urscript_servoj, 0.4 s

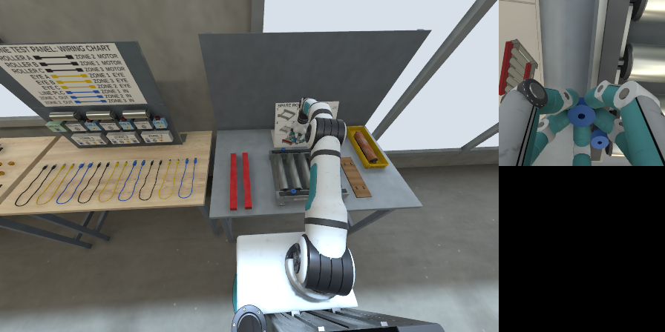R joints 13 65 51 0 65 -142, 762 -159 140, 0 0 -100, -64 77 0, 21, tips 0 -19 145, 18 -6 145, 11 15 145, -11 15 146, -18 -6 145. Torso joints 768. Base. Camera 18 182 886, 60 -3 -80, -6 -100 0
servoj([0.2241, 1.1288, 0.8830, 0.0004, 1.1306, -2.4835])
rq_move(221)
set_thumb([0.000, -0.019, 0.145])
set_index([0.018, -0.006, 0.145])
set_middle([0.011, 0.015, 0.145])
set_ring([-0.011, 0.015, 0.146])
set_little([-0.018, -0.006, 0.145])
set_torso([0.768])
set_base([0.000, 0.000, 0.0000])

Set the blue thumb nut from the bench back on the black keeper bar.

servoj([0.3648, 1.2146, 0.7233, 0.0064, 1.2002, -2.8206])
rq_move(244)
set_thumb([0.000, -0.008, 0.139])
set_index([0.004, -0.002, 0.137])
set_middle([0.002, 0.003, 0.137])
set_ring([-0.002, 0.001, 0.137])
set_little([-0.004, 0.000, 0.137])
set_base([0.000, 0.000, 0.0001])
